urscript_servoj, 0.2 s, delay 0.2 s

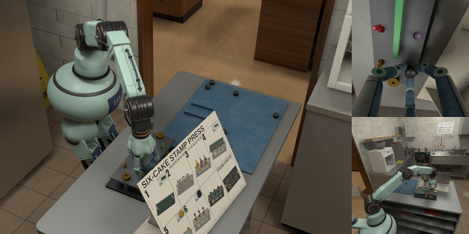R joints 52 54 52 5 70 -25, 413 -524 92, 1 0 -100, 88 -47 1, 21, tips 0 -18 146, 16 9 145, -17 9 146. Torso joints 303. Base. Camera 859 -1611 1211, -23 76 -61, 95 31 2
servoj([0.9003, 0.9372, 0.9040, 0.0898, 1.2289, -0.4331])
rq_move(218)
set_thumb([0.000, -0.018, 0.146])
set_index([0.016, 0.009, 0.145])
set_middle([-0.017, 0.009, 0.146])
set_torso([0.303])
set_base([0.000, 0.000, 0.0000])

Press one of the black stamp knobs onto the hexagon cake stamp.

servoj([0.8709, 0.8699, 0.9426, 0.0861, 1.2555, -0.4092])
rq_move(204)
set_thumb([0.000, -0.023, 0.146])
set_index([0.020, 0.011, 0.145])
set_middle([-0.020, 0.011, 0.146])
